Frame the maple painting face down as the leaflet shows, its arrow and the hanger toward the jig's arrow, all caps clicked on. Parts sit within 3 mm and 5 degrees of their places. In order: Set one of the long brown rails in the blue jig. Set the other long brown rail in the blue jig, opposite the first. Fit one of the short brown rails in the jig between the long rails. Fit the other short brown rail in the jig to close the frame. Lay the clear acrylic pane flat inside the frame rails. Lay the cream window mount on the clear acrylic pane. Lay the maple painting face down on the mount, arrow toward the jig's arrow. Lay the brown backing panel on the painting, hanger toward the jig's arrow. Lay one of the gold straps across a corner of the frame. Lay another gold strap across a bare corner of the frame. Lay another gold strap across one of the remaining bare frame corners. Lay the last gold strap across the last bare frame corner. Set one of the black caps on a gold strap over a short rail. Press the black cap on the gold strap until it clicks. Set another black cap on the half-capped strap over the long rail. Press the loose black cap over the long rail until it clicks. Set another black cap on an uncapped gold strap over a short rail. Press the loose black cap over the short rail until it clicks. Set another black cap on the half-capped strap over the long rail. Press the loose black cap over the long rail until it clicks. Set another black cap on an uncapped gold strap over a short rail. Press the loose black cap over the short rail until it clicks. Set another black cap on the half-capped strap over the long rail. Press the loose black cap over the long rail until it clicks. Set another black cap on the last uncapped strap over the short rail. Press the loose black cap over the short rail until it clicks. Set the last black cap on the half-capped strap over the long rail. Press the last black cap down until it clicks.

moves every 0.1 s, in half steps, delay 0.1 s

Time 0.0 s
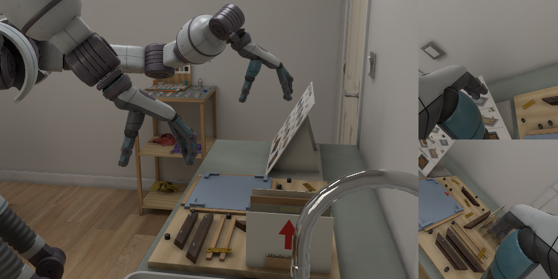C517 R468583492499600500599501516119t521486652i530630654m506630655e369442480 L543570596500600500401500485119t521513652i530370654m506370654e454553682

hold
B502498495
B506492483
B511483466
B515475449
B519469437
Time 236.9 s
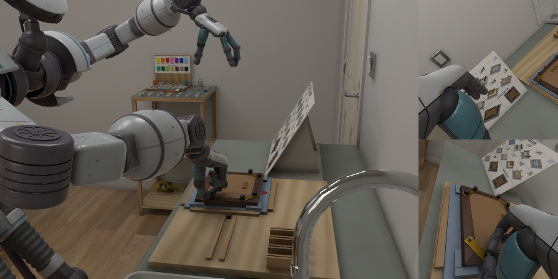C517 R499631546502600502566498575001t524543632i528572634m509556578e427563425 L506551663500600500410500544119t521514652i530370654m506370654e399539740

hold
Rt501503499i500497499
R500498500t500499500i500499500
Ri500501500
hold
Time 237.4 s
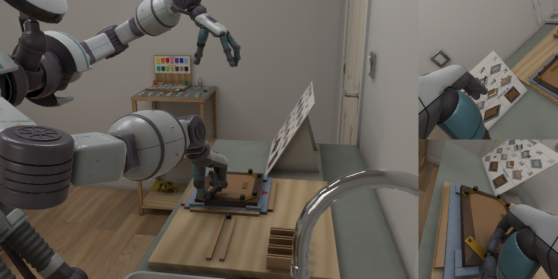C517 R499631546502600502566498575002t524542632i527572635m509556578e427563425 L506551663500600500410500544119t521514652i530370654m506370654e399539740

Rt500499500i500501500
Ri500501500
Rt500496500i500504500
hold
Rt500498500m500499504
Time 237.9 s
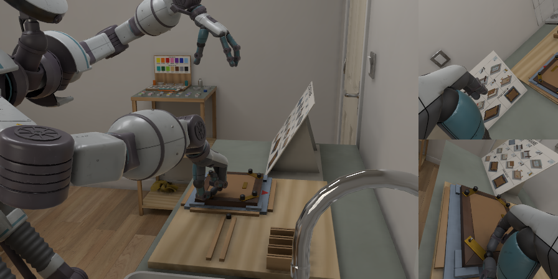C517 R499631546502600502566498575005t524540632i528575635m509556578e427563425 L506551663500600500410500544119t521514652i530370654m506370654e399539740

Rt500500501i499502500m500499507
Rm500500507
R500498500m500500508
R500490500m500500507
R500478500m500499506
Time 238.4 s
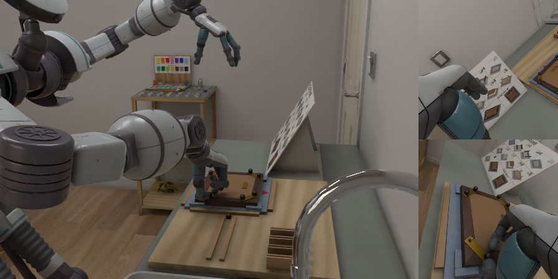C517 R499631546502600502566498575008t524538633i527578635m509555587e427562425 L506551663500600500410500544119t521514652i530370654m506370654e399539740

R492476493496500501500
R483484485493502504500
R478500482493502506500
R485510485495500505500
R492520491497500505500
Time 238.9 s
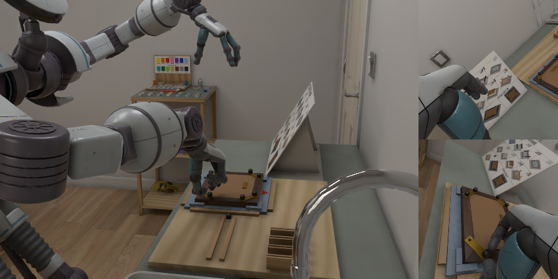C517 R496627543500600498567501575008t524538633i527578635m509554593e426560424 L506551663500600500410500544119t521514652i530370654m506370654e399539740

R500524498
R500530500i499501502e502506502
R500536498i499503503
R499538496i498505505
Ri498506507
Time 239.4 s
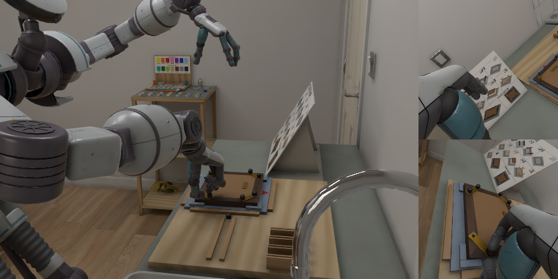C517 R496630543500600498566502575006t524538633i527575631m509554593e425560424 L505551663501600500410501544119t521514652i530370654m506370654e399539740

hold
Ri498508508
Ri497509509
R497530495i497510510
R497512495i497511511
R499494494i497512511
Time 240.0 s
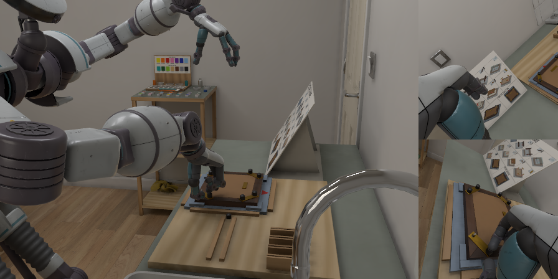C517 R496630543500600499567501575006t524538633i527575631m509554593e425561424 L505551663501600500410501544119t521514652i530370654m506370654e399539740

R503484493496506503500i497512509
R511480492498516500500
R516488488498526500500
R517500484500534500500i500498498
R519510482500538500500i502492494e500506500
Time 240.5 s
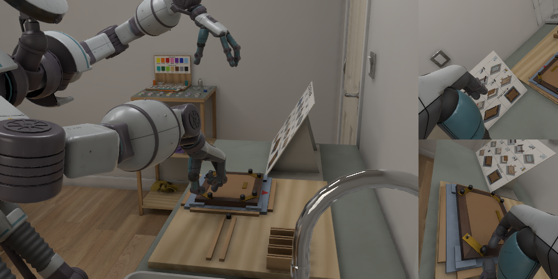C517 R497626541499600498575503566013t524538633i524588642m509554593e425560423 L506551663500600500410500544119t521514652i530370654m506370654e399539740

R520512479502540498500i502492494
R520510479499540496500
R519510482500540498500
R517510482500538498500
R519510482500538498500
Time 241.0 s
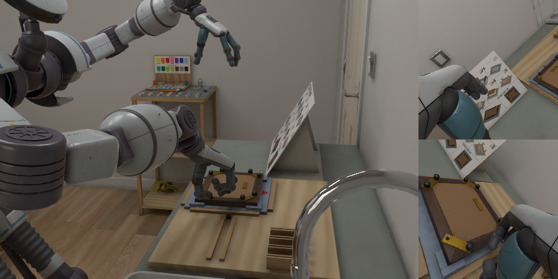C517 R502628536499600499592501539008t524538633i526579636m509554593e425562424 L506551663500600500410500544119t521514652i530370654m506370654e399539740

R517512482499540496500e510514508
R519510482499540496500
R519510484499538496500
R519510484500538498500
R517512484500536498500
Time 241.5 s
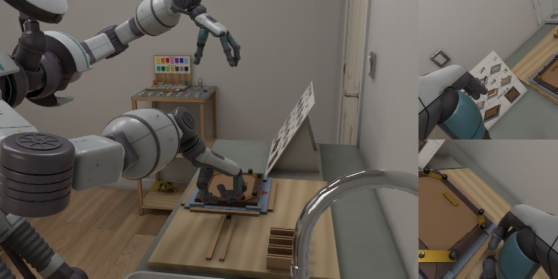C517 R507630532501600500600499505008t524538633i526579636m509554593e427566426 L506551663500600500410500544119t521514652i530370654m506370654e399539740

R515512485500532498500e518510519
R510516490500524498500
R507520492498516498500
R502516498
hold
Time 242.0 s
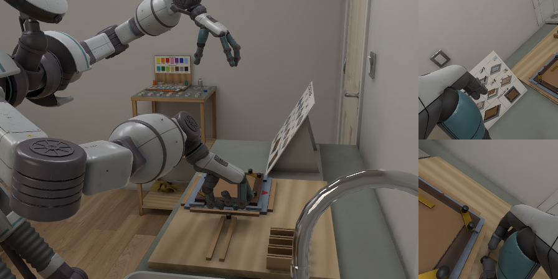C517 R510634528503600500598497481008t524538633i526579636m509554593e430570430 L506551663500600500410500544119t521514652i530370654m506370654e399539740

R500502500
hold
hold
R500508502
R501518504
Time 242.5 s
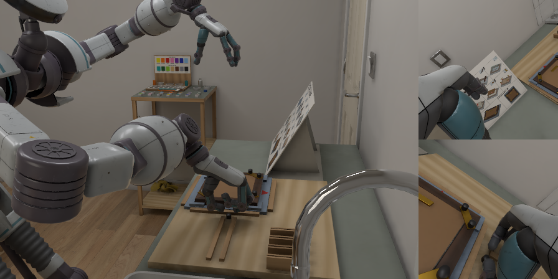C517 R510635528503600499598497480008t524538633i526579636m509554593e431571430 L506551663500600500410500544119t521514652i530370654m506370654e399539740

R500522502
R502516500
R502508500
R500504500
hold
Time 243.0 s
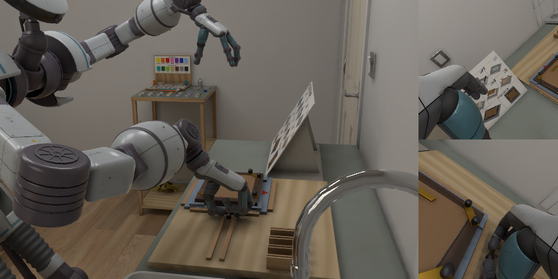C517 R510639529503600499598497480008t524538633i526579636m509554593e431573431 L506551663500600500410500544119t521514652i530370654m506370654e399539740

hold
Rt500497500i500498500
Rt500501500i501495500
Ri501495500
Rt500503501i501495500
Rt499504500i500495500
Rt499504500i500495500
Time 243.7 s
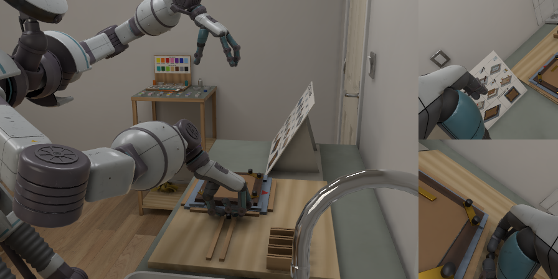C517 R510639529503600499598497480005t525539633i527574636m509554593e431573431 L506551663500600500410500544119t521514652i530370654m506370654e399539740

Rt499504500i500495500
Rt499500499i500499499
Rt500503498i501497497m500500498
Rt500505497i501494496m500499496
R500498500t500504499i501496498
